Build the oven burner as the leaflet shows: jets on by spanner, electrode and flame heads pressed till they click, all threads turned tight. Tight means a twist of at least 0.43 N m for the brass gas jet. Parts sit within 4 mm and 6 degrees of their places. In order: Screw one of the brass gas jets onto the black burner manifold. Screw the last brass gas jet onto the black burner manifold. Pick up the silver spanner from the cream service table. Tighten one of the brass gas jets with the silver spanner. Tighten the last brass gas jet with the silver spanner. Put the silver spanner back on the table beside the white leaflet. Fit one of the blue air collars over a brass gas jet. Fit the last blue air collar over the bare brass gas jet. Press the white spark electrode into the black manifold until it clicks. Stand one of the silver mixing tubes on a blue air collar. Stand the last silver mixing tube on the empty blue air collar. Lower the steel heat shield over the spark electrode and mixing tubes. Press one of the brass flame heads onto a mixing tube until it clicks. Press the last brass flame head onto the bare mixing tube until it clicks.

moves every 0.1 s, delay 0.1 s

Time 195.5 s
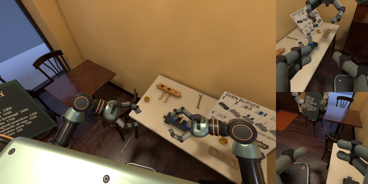C553 R540622302421553530528488595054t500464633i512535634m488535634e591623211 L499620306588546493487511402042t500530646i512471647m488471647e415625245 E512553

R546520529495505480500
R548522529495506479500
R548524526495506479500
R548527520495506480500 L499499498
R549531511495506482500
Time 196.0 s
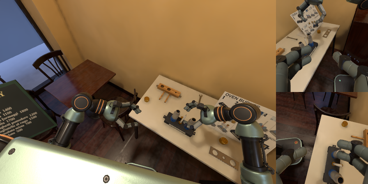C553 R567636317450581530533486593054t500464633i512535634m488535634e597622227 L499620306588546493487511402042t500530646i512471647m488471647e415625244 E512553

R551535503494506484500
R549537493494506486500
R547539485494505489500
R544540478494504492500
R541539475494504493500
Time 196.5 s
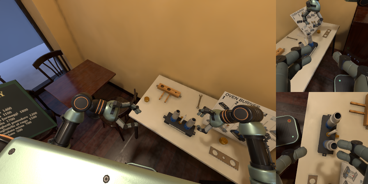C553 R590654315470592525538487592054t500464633i512535634m488535634e602619224 L499620306588546493486511402042t500530646i512471647m488471647e414625244 E512553

R541540473494504494500
R540539472494504494500
R541540472493504494500
R541540472493505494500
R541540473494505494500
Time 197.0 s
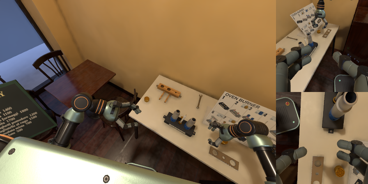C553 R614677300482597515544494589054t500464633i512535634m488535634e610612214 L499620306588546493486511402042t500530646i512471647m488471647e414625245 E512553

R540539473494504494500
R540539473494504494500
R539539473495504493500
R539539473495504493500
R536535475495504494500
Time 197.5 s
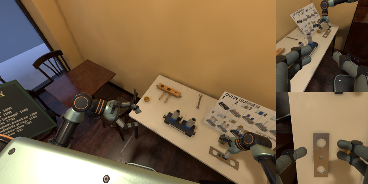C553 R633696288492599507550498587054t500464633i512535634m488535634e610612213 L499620306588546493486511402042t500530646i512471647m488471647e414625245 E512553

R531530479495503495500
R525525482496503495500
R517516488498502496500
R510510492499501497500
R505504496
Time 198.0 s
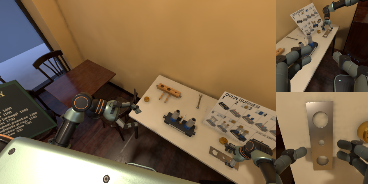C553 R647710279499600501554500584054t500464633i512535634m488535634e609614219 L499620306588546493487511402042t500530646i512471647m488471647e414625245 E512553

hold
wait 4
R499499500
R499498501
hold
R499499500
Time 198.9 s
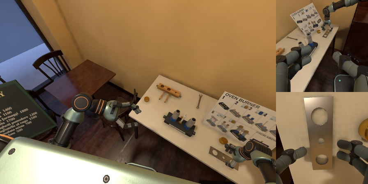C553 R647711279500600500554500584054t500464633i512535634m488535634e609615220 L499620306588546493486511402042t500530646i512471647m488471647e414625245 E512553

R499499499
R499501499
R498508498
R497517498500501500500
R497518499
R498513500
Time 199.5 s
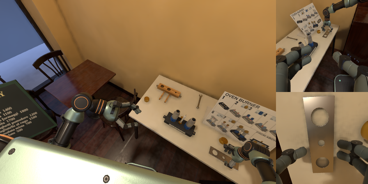C553 R647715279500600500555500584054t500464633i512535634m488535634e606616224 L499620306588546493486511402042t500530646i512471647m488471647e414625245 E512553

R499506499
hold
hold
hold
hold
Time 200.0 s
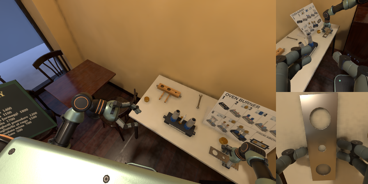C553 R647718279500600500555500584054t500464633i512535634m488535634e606617225 L499620306588546493486511402042t500530646i512471647m488471647e414625245 E512553

R500499500
R500500500
R499502500
R499503499
R499503499
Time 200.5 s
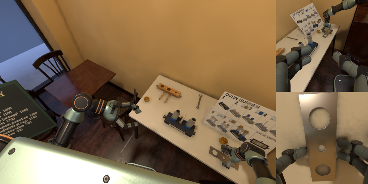C553 R647719279500600500555500584054t500464633i512535634m488535634e606617226 L499620306588546493486511402042t500530646i512471647m488471647e414625245 E512553

hold
Rt500500501
Rt500503498i500496496m500496496
Rt500505496i500495496m500495496
Rt500505497i500495497m500495497
Rt500501501i500499500m500499500
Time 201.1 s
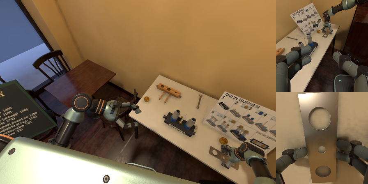C553 R647719279500600500555500584049t500466631i512532631m488532631e605617227 L499620306588546493486511402042t500530646i512471647m488471647e414625245 E512553

Rt500502502i500499501m500499501
Rt500503500i500498499m500498499
Rt500504498
Ri500497498m500497498
Ri500496499m500496499
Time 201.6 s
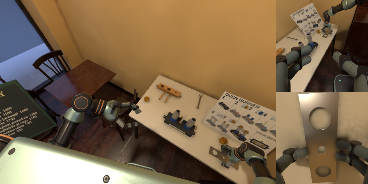C553 R647719279500600500555500584048t500466631i512531631m488531631e605617227 L499620306588546493486511402042t500530646i512471647m488471647e414625245 E512553

R500499500500500500500t500505499
Rt500506498i500496499m500496499
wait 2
Rt500508498i500494499m500495499
R500498499
Rt500509497i500493498m500493498
hold
Rt500510496i500492497m500492497
R499498499
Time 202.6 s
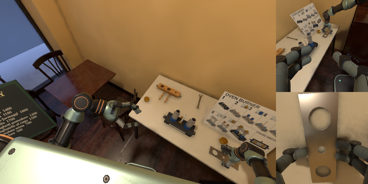C553 R647719279500600500555500584048t500466631i512531631m488531631e605617227 L499620306588546493486511402042t500530646i512471647m488471647e414625245 E512553

Rt500511496i500491497m500491497
hold
Rt500512495i500490497
hold
Rt500513494i500489496m500490496
R499497500
Rt500515494m500489496
hold
hold
R500497499
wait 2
R499497499
R499495499
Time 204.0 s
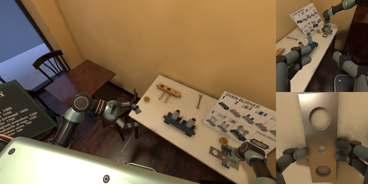C553 R647719279500600500555500584048t500467631i512531631m488531631e605617226 L499620306588546493486511402042t500530646i512471647m488471647e414625245 E512553

R499492499
R499491499
R499492499
hold
R498497500
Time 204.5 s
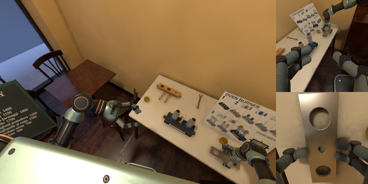C553 R647716279500600500555500584048t500467631i512531631m488531631e606616224 L499620306588546493486511402042t500530646i512471647m488471647e414625245 E512553

hold
R498496500
R497484501
R494470503
R490456506
